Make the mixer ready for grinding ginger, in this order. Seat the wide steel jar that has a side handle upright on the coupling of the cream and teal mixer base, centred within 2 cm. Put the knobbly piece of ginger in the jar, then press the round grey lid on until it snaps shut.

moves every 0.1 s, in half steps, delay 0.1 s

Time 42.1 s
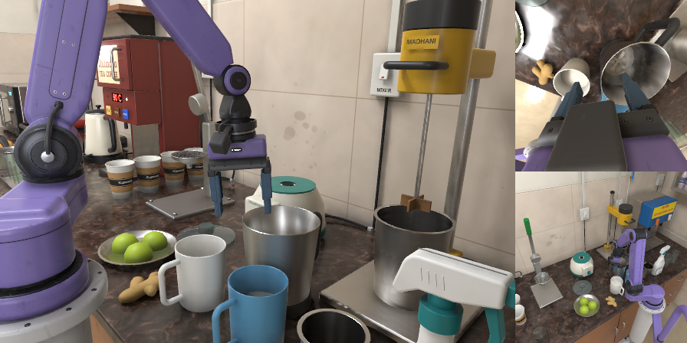C516 R494566405509600500600491496075e446460387

R504542497
R502524501
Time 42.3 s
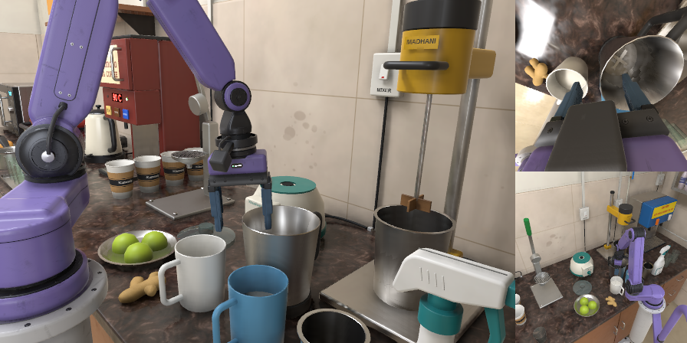C516 R495572403508600500600492495072e451462389

R500512500
hold
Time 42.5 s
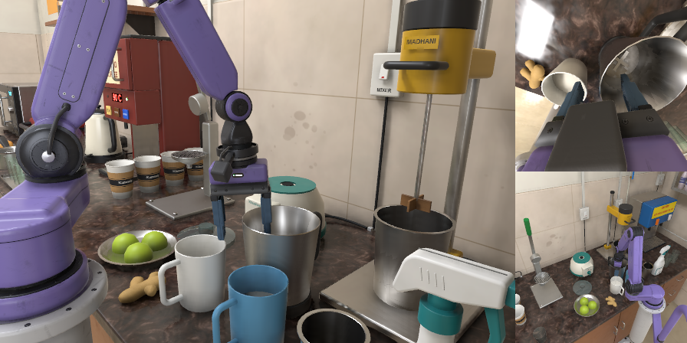C516 R495575403508600500600491495070e453463390

hold
R500500500
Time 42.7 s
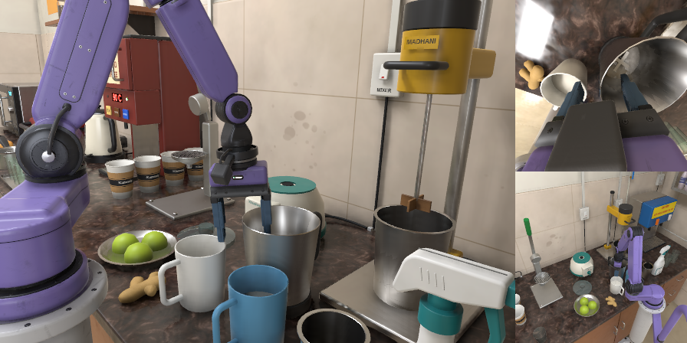C516 R495575403509600500600491496070e454463390

hold
hold
R500500500500500500460
R500500500500500500460
R500500500500500500460
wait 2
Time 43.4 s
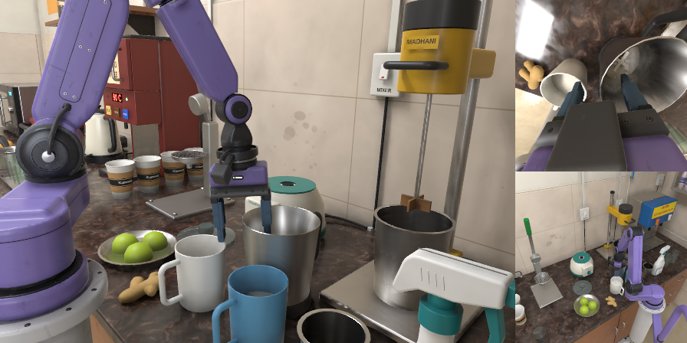C516 R495575403509600500600491496059e454463390

R500500500500500500460
R500500500500500500470
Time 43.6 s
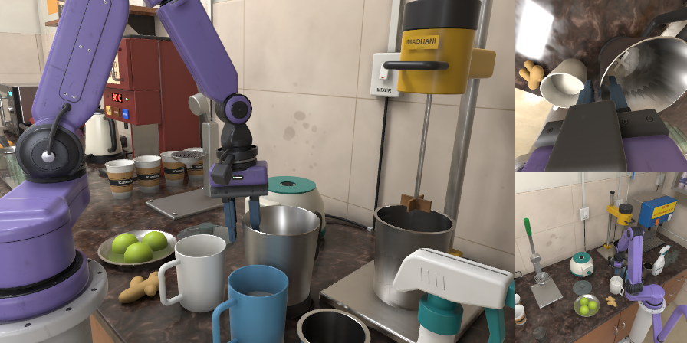C516 R495575403509600500600491496030e454463390

hold
hold
hold
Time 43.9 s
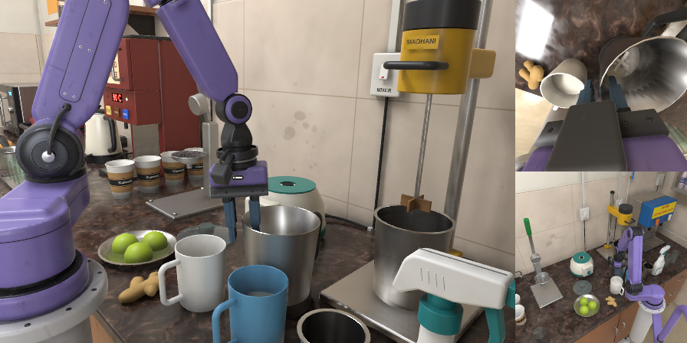C516 R495575403509600500600491496026e454463390

hold
hold
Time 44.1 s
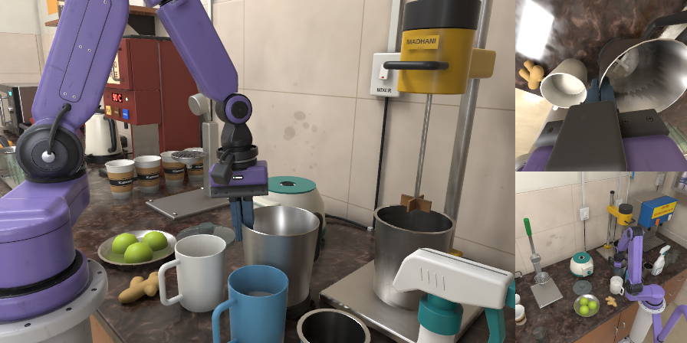C516 R495575403509600500600491496007e454463390

R500490500
R500466500
R504436502
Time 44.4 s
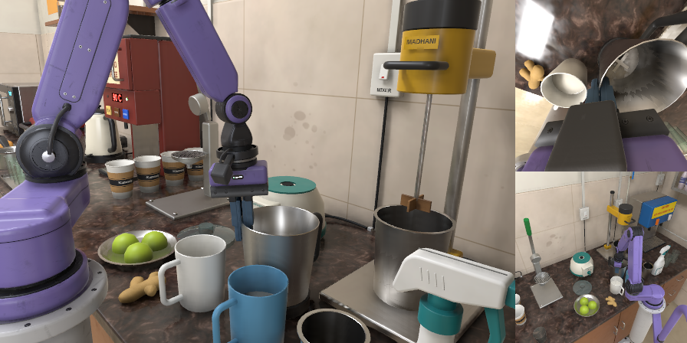C516 R495575403508600499600492496007e453463390

R503410504
R503394508
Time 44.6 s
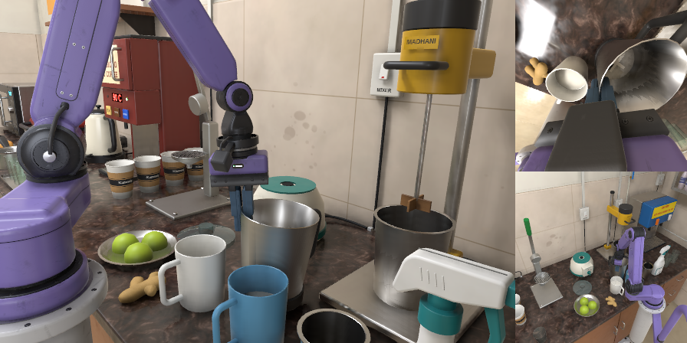C516 R495568403507600499600493496008e449461388

R503392511
R505396521
